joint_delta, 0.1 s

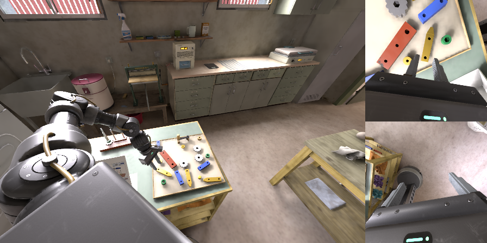R joints -27 134 18 109 -61 31 135, 450 -468 1203, 0 0 -100, 0 -100 0, 110. L joints 70 74 -112 114 -39 -6 -139, 348 392 868, 6 -34 -94, -98 -18 0, 34. Torso joints 845. Base. Head 35 41. Camera 119 48 1548, 61 43 -66, 57 -82 0

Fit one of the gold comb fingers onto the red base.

L473482495473529499486500 B500500500
